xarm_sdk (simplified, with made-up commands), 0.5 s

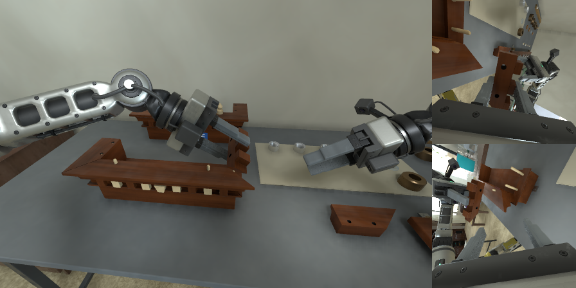R 423 -153 1003, -1 85 -53, 53 -44 -72, 76. L 423 0 1031, 0 -86 -51, -1 -51 86, 39. Base. Head 6 34. Camera 128 9 1239, 82 9 -56, 10 -99 0
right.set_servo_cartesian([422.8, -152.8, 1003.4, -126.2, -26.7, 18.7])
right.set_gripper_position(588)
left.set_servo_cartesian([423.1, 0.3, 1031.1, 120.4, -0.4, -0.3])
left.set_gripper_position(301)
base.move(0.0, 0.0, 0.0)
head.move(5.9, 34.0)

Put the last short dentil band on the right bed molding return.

right.set_servo_cartesian([430.0, -212.0, 956.6, -158.7, -27.5, 50.7])
left.set_servo_cartesian([459.4, -3.9, 1003.6, 142.8, 0.0, -0.5])
left.set_gripper_position(224)
base.move(-0.1, 0.0, 0.0)
head.move(5.8, 34.0)
